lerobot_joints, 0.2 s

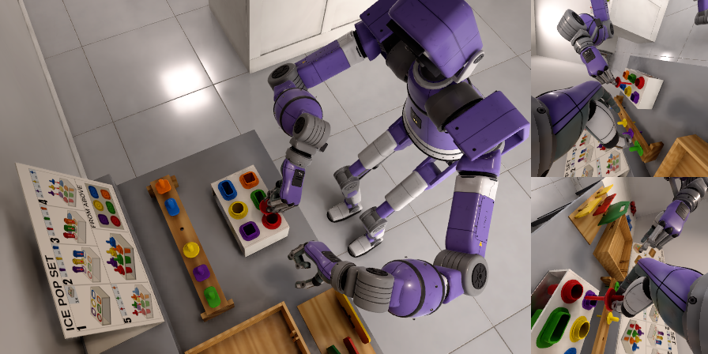R joints 85 14 -55 109 31 -81 -18, 554 61 205, 63 -18 -76, 28 96 0, 2, tips 15 34 124, 16 59 125, 7 44 63, -10 42 56. L joints 81 50 -25 88 97 -84 -92, 581 248 242, 60 -15 -79, 24 97 0, 32, tips 15 -14 124, 15 -80 126, 7 -43 74, -10 -40 66. Torso joints 424. Base. Camera 788 426 1234, -23 -38 -90, -89 45 3
{"right_j1.pos": 85.0, "right_j2.pos": 14.3, "right_j3.pos": -54.8, "right_j4.pos": 109.5, "right_j5.pos": 30.8, "right_j6.pos": -81.2, "right_j7.pos": -17.6, "right_grip.pos": 2, "right_thumb_x.pos": 14.8, "right_thumb_y.pos": 34.2, "right_thumb_z.pos": 123.9, "right_index_x.pos": 15.7, "right_index_y.pos": 58.6, "right_index_z.pos": 125.4, "right_middle_x.pos": 6.7, "right_middle_y.pos": 44.3, "right_middle_z.pos": 62.7, "right_ring_x.pos": -9.9, "right_ring_y.pos": 42.2, "right_ring_z.pos": 56.4, "left_j1.pos": 80.7, "left_j2.pos": 49.6, "left_j3.pos": -25.0, "left_j4.pos": 87.5, "left_j5.pos": 97.5, "left_j6.pos": -83.9, "left_j7.pos": -91.8, "left_grip.pos": 33, "left_thumb_x.pos": 14.5, "left_thumb_y.pos": -14.4, "left_thumb_z.pos": 124.1, "left_index_x.pos": 14.6, "left_index_y.pos": -79.7, "left_index_z.pos": 125.6, "left_middle_x.pos": 6.5, "left_middle_y.pos": -43.2, "left_middle_z.pos": 73.9, "left_ring_x.pos": -9.8, "left_ring_y.pos": -40.4, "left_ring_z.pos": 65.5, "t1.pos": 424.0, "forward.pos": 0.0, "left.pos": 0.0, "turn_left.pos": 0.0}

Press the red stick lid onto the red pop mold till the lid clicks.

{"right_j1.pos": 84.0, "right_j2.pos": 13.8, "right_j3.pos": -55.8, "right_j4.pos": 111.5, "right_j5.pos": 29.3, "right_j6.pos": -82.7, "right_j7.pos": -15.9, "right_grip.pos": 0, "right_thumb_x.pos": 15.9, "right_thumb_y.pos": 46.6, "right_thumb_z.pos": 120.0, "right_index_x.pos": 17.7, "right_index_y.pos": 46.3, "right_index_z.pos": 121.3, "right_middle_x.pos": 6.6, "right_middle_y.pos": 44.3, "right_middle_z.pos": 62.6, "right_ring_x.pos": -9.8, "right_ring_y.pos": 42.2, "right_ring_z.pos": 56.3, "left_j1.pos": 80.8, "left_j2.pos": 49.6, "left_j3.pos": -25.1, "left_j4.pos": 87.6, "left_j5.pos": 97.4, "left_j6.pos": -83.9, "left_j7.pos": -91.8, "left_grip.pos": 34, "left_thumb_x.pos": 14.6, "left_thumb_y.pos": -14.5, "left_thumb_z.pos": 124.1, "left_index_x.pos": 14.6, "left_index_y.pos": -80.0, "left_index_z.pos": 125.6, "left_middle_x.pos": 6.5, "left_middle_y.pos": -43.6, "left_middle_z.pos": 73.3, "left_ring_x.pos": -9.8, "left_ring_y.pos": -40.6, "left_ring_z.pos": 65.3, "t1.pos": 424.0, "forward.pos": 0.0, "left.pos": 0.0, "turn_left.pos": 0.0}
